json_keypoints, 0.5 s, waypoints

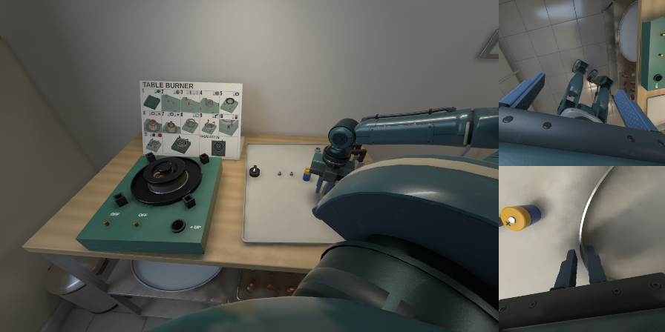R 249 -502 890, 1 0 -100, -91 -42 -1, 17. L 309 251 1210, 0 0 -100, 34 -94 0, 110. Base. Head -41 40. Camera 94 -56 1334, 58 -50 -64, -65 -76 0
{"right": {"points": [248.4, -502.1, 1009.9, 265.9, -494.5, 890.1, 232.6, -509.9, 889.8]}, "left": {"points": [308.8, 250.7, 1330.2, 331.4, 189.9, 1210.1, 287.2, 312.1, 1210.3]}, "base": [0.0, 0.0, 0.000], "head": [-0.713, 0.697]}

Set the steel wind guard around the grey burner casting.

{"right": {"points": [248.0, -502.2, 1005.1, 258.0, -498.1, 885.2, 239.9, -506.5, 885.0]}, "base": [-0.1, 0.0, 0.000]}
